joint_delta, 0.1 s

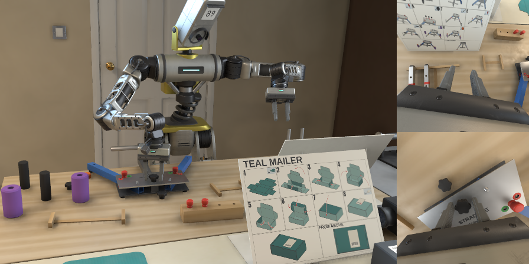R joints 46 34 -44 84 52 -101 51, 495 -245 61, 0 0 -100, -33 -94 0, 43. L joints 77 77 -70 126 71 -69 36, 457 276 253, 57 -15 -81, -26 -97 -1, 36. Torso joints 419. Base. Camera 1925 -550 670, -91 30 -28, 30 95 4

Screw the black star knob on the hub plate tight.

R523519458500533523226500 B500500500
